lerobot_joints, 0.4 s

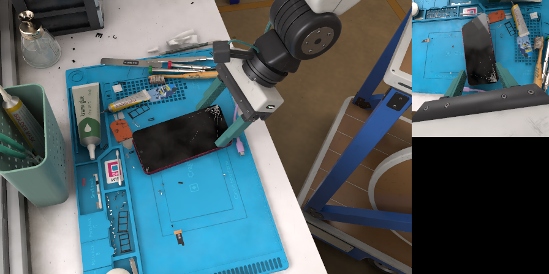R joints -58 35 122 10 -12 -8, 570 488 37, 33 47 -82, 82 -57 1, 67. Camera 425 832 620, 21 -46 -86, -87 -49 5
{"j1.pos": -57.9, "j2.pos": 35.0, "j3.pos": 121.6, "j4.pos": 9.8, "j5.pos": -11.9, "j6.pos": -7.8, "grip.pos": 61}

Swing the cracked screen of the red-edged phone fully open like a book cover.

{"j1.pos": -58.1, "j2.pos": 34.8, "j3.pos": 121.7, "j4.pos": 10.6, "j5.pos": -11.7, "j6.pos": -8.4, "grip.pos": 60}
